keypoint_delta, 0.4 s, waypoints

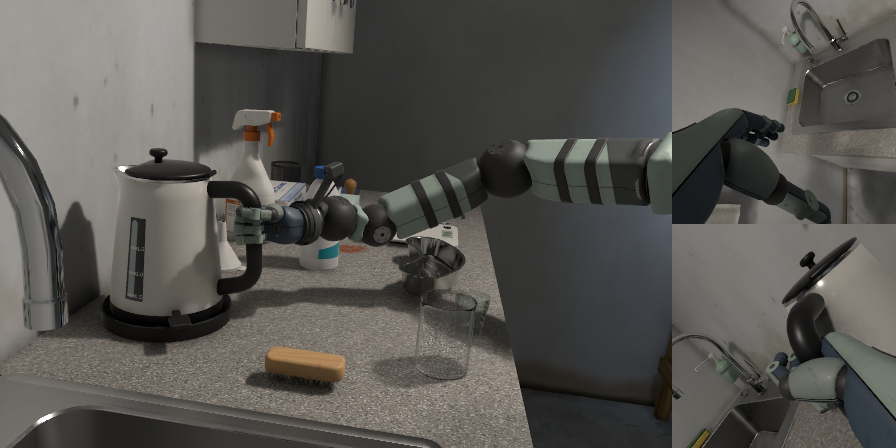R -99 218 764, -9 -5 -99, -100 -1 9, 0, tips 29 54 85, 17 34 54, 4 33 54, -9 31 50. L 305 -54 454, 0 100 0, 82 0 57, 81, tips 13 10 103, 18 -89 104, 3 -89 105, -11 -90 102. Camera 378, 2 26 97, 100 -7 0

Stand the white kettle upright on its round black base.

R501501498501502501501502500t500500500i501505489m500508496r499509499 L500500500
